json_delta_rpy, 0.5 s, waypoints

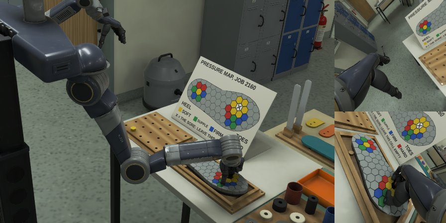R 494 -428 882, 1 0 -100, 84 54 1, 20, tips 17 22 106, 17 71 107, 6 44 74, -10 40 66, -21 40 59. L 472 252 1170, 0 0 -100, -100 0 0, 96, tips 15 12 123, 21 -106 124, 4 -106 125, -13 -107 122, -28 -104 102. Base. Camera -508 -1211 1846, 58 65 -49, 76 -64 6

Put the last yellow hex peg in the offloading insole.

{"right": {"position": {"x": -5.5, "y": 30.9, "z": 19.3}, "rotation": {"roll": -0.1, "pitch": 0.6, "yaw": -0.5}, "grip": 0.23, "thumb": {"thumb_x": -0.2, "thumb_y": -0.6, "thumb_z": 1.0}, "index": {"index_x": -0.6, "index_y": 1.6, "index_z": 2.2}, "middle": {"middle_x": 0.0, "middle_y": 0.0, "middle_z": 0.1}, "ring": {"ring_x": 0.0, "ring_y": -0.1, "ring_z": -0.1}, "little": {"little_x": -0.6, "little_y": 0.1, "little_z": -0.1}}, "left": {"position": {"x": 0.9, "y": -2.5, "z": 0.6}, "rotation": {"roll": 0.1, "pitch": 0.0, "yaw": 0.0}}, "base": {"forward": 0.1, "left": -0.1, "turn_left": 0.0}}
